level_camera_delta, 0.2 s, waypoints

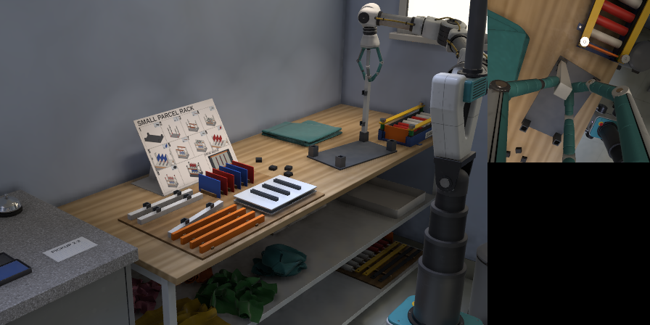R 558 645 2724, 8 100 4, 63 -2 -77, 10, tips 0 -22 198, 3 4 197, -6 4 197. Base. Camera 945, 0 36 93, 100 0 0

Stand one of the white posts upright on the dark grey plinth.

R500511500500501500520t500540483i492474491m513473487 B500500500
